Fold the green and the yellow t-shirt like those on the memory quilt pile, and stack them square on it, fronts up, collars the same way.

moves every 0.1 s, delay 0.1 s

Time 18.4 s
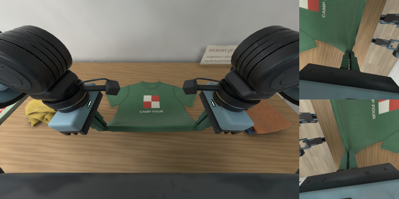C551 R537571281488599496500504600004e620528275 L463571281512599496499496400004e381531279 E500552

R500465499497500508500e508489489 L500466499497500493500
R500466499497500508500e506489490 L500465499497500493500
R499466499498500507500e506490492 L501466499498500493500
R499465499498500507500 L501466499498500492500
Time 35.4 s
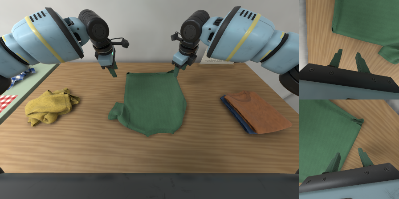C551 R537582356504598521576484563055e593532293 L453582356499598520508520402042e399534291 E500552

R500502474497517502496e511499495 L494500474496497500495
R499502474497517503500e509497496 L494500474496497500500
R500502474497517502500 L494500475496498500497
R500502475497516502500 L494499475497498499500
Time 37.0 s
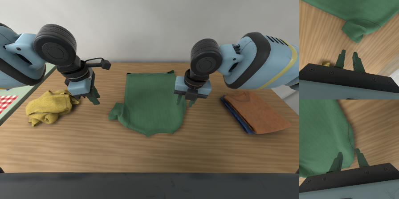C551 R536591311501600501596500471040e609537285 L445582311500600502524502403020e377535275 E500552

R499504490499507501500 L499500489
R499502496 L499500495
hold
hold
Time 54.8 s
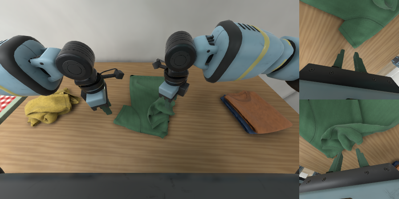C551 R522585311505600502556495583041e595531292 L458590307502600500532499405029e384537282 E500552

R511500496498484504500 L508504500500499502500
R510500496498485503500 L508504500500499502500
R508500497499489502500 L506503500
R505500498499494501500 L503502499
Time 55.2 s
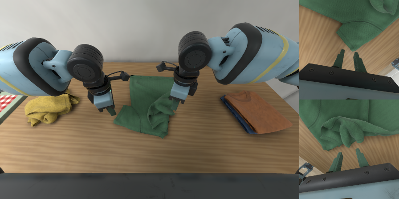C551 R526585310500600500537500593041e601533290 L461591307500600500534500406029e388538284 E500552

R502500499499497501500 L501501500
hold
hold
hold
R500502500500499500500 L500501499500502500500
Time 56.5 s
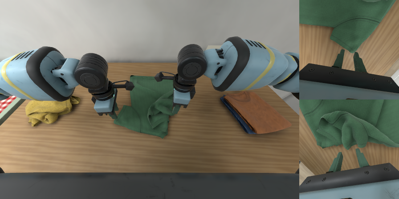C551 R527594311500600500513500599041e601538290 L462597305500600500502500400029e388541285 E500552

R499511501501491500500 L501506498500514500500
R500508501501493500500 L501505498500510500500
R499507500500495500500 L501505499500506500500
R500511501 L500509500500503500500
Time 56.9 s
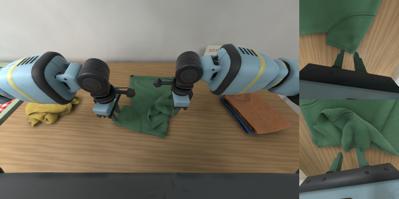C551 R526598311500600500503500600041e601540290 L463599305500600500485500401029e388543285 E500552

R500516501 L500513500
R500516500 L500513500
R500512499 L500509500e502501501
R500506500e501500500 L500504500
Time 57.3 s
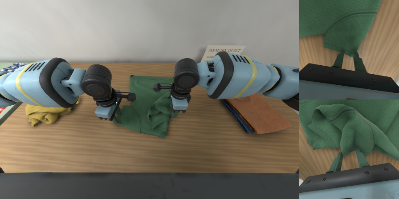C551 R526604312500600500501500600041e601543290 L463604304500600500482500402029e389545285 E500552

R500502500 L500501500
hold
hold
hold
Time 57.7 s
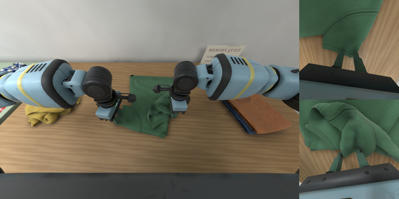C551 R526605311500600500501500600041e600543290 L463605304500600500482500402029e389544285 E500552

hold
R500501500 L500501500
R500503500 L500502500
R500503500 L500503500
R500503500 L500503500
R500503500 L500503500
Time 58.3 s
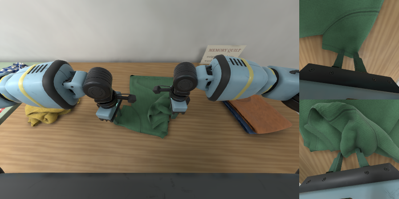C551 R526606311500600500501500600041e600544290 L463606304500600500482500402029e389545285 E500552

R500503500 L500503500500500500497
R500504500 L500503500
L500503500
R501503500 L500504500
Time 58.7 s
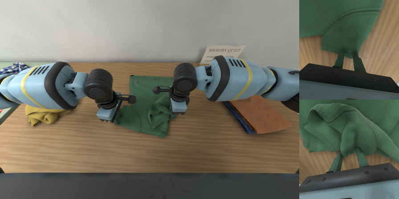C551 R526606312500600501501499600041e600544290 L463607305500600500482500402026e389546285 E500552

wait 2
R500503500499500500494 L500503500499500500497
L500503500499500500496
L500503500500500500509
hold
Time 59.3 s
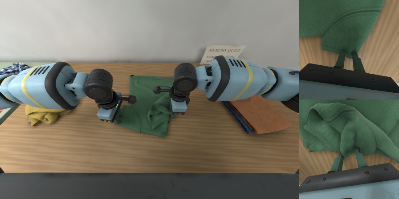C551 R526606312500600501501499600035e601544290 L463607305500600500483500402023e389546285 E500552

R501503499499500499492 L500503500499500500497
hold
hold
hold
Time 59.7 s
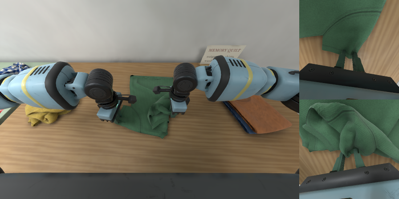C551 R526606312500600501501499600028e600544290 L463607305500600500483500402021e389546285 E500552

R500503500499500500497 L500502499500500500497
hold
R500504499500500500494 L499503500500500500497
hold
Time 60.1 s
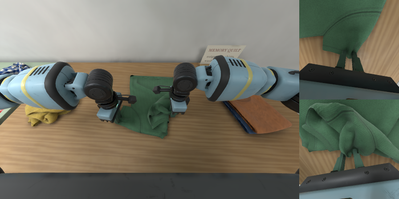C551 R526606312500600501501499600020e601544290 L463607305500600500483500402016e389546285 E500552

R501503499499500500495 L500503500499500500497
hold
R500503499499500499495 L499503499500500501497
hold
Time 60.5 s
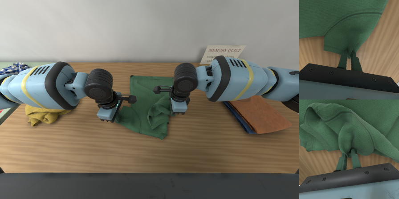C551 R526606312500600501501499600011e601544290 L463607305500600500483500402011e389546285 E500552

R500503499499500500495 L500503500499500500495
R500504499499500500495 L500503500499500500495
hold
R500503500
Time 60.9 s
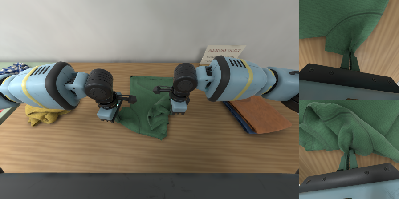C551 R526606312500600501501499600005e600544290 L463607305500600500483500402004e389546285 E500552

hold
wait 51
R502500499500499500500 L499502500
R503495499499498500500 L498500499
R505487499499497500500 L496498499500501500500
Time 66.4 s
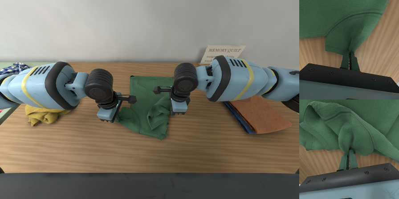C551 R527605311500600500500500600004e601544290 L463607304500600500482500402004e388546285 E500552

R508481499500496500500 L494496499500502500500
R511482497500495500500 L494495499500502500500
R512486497500495500500 L494495499500502499500
R514493496500495500500 L493497499500503500500
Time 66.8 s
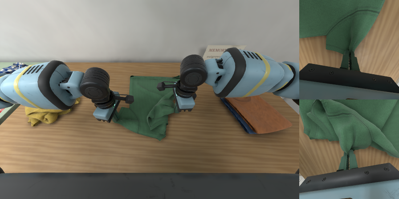C551 R531598310500600500493500600004e605540288 L460605304500600500479500402004e386545283 E500552

R515498495499495500500 L491499498500503500500
R517500494499494500500 L491500498500503500500
R519501493500494499500 L491500498500503500500
R521502493500495499500 L490500498500504500500
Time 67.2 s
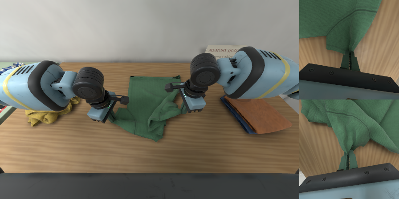C551 R538598308500600500484500599004e612540283 L456604303500600500475500403004e383544281 E500552

R522502492500495500500e519498485 L489501497499504500500
R521502492500494500500e520498484 L489501497499503500500
R521502492500494500500e517500484 L490500497500503500500
R520503492499494500500e515501485 L490499498500503500500
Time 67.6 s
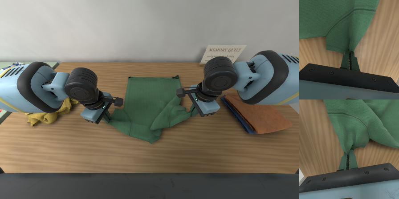C551 R548599304500600500476500597004e620540276 L452604302500600500470500405004e379544277 E500552

R519504492499495500500 L489501497500503500500
R518507493500495500500 L489501497500503500500
R518508493500495500500 L489501497500503500500
R517509492500495500500 L489502496500503500500
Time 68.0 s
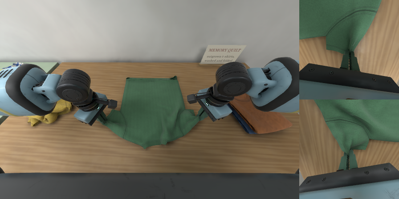C551 R556601301500600499468500595004e626541269 L447605301501600500465500406004e375544273 E500552

R515509493500495500500 L490502496500503501500
R511508495500496499500 L492501497500502501500
R507505497 L495500498
R504502498500499500500 L497500499500501500500
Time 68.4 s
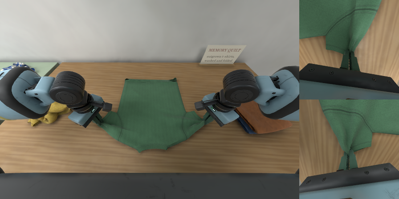C551 R561604299501600500463501593004e630543265 L443605299500600500463500407004e372544270 E500552

L499500500
R500500500
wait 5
R500501500 L500501500
hold
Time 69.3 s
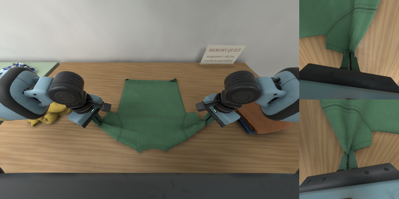C551 R561604299500600500463500593004e630543264 L443605299500600500462500408004e372544270 E500552

R500502500 L500502500
hold
R500501500 L500501500
R500501500 L500501500
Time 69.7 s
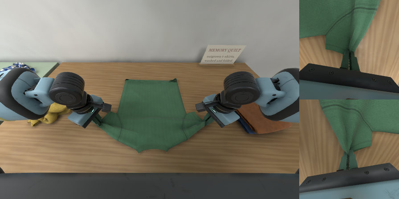C551 R561605299500600500463500593004e630543264 L443606299500600500462500408004e372545270 E500552

R500501500500500500510 L500502500500500500510
R500501500 L500501500
hold
L500498500
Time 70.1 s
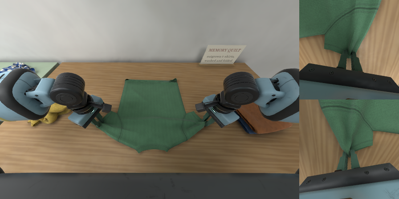C551 R561605299500600500463500593014e630543264 L443606299500600500462500408014e372545270 E500552

R500499500 L500497500
hold
L500500500
L500501500
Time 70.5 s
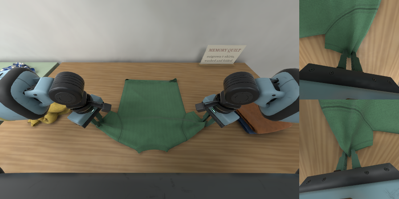C551 R561605299500600500463500593014e630543264 L443605299500600500462500408014e372545270 E500552

hold
L500501500
L500502500
hold
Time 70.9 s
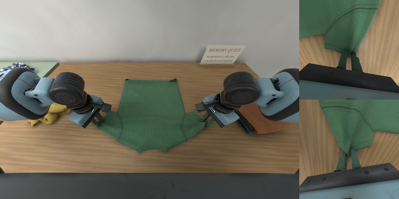C551 R561605299500600500463500593014e630543264 L443606299500600500462500408014e372545270 E500552

L500501500
L500501500
L500502500
hold
hold
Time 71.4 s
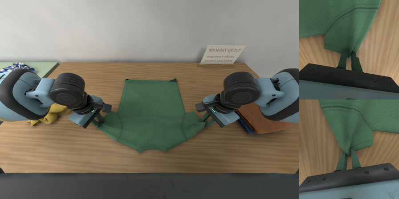C551 R561605299500600500463500593014e630543264 L443607299500600500462500408014e372545270 E500552

hold
hold
L500502500
L500501500
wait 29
R500500500500500500506 L500502500500500499506
L500501500
R500500500500500500507 L500501500500500500506
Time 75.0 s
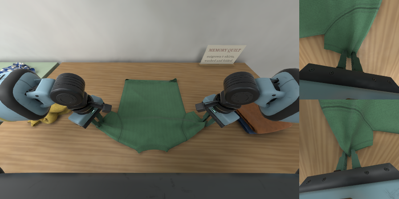C551 R561605299500600500463500593020e630543264 L443607299501600500462500408020e372545270 E500552

hold
R500501500500500500507 L500501500500500500506
hold
R500501500
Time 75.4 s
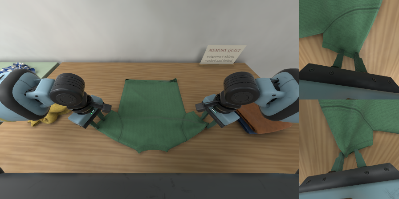C551 R561605299500600500463500593033e630543264 L443606299500600500462500408031e372545270 E500552

R500501500
R500502500
hold
hold
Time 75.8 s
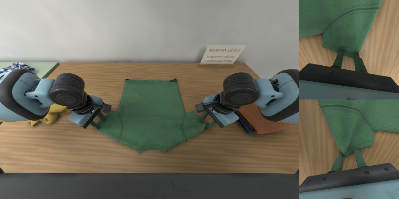C551 R561606299500600500463500593033e630543264 L443606299500600500462500408031e372545270 E500552

R500494500 L500495500
R500487500 L499488500
R500479500500502500500 L499479500500498500500
R500473500500505500500 L500473500500495500500
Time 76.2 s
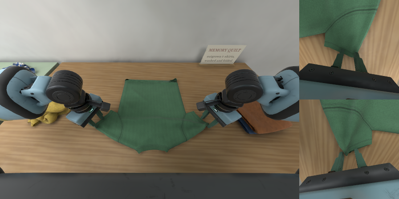C551 R561602299500600500463500593033e630543264 L443603299501600500462500407031e372544270 E500552

R499471501500509500500 L499471503500491501500
R499473503500512500500 L498472506499488501500
R498475505500514500500 L497474509499486500500
R498478505500514500500e496487504 L495477511500486500500
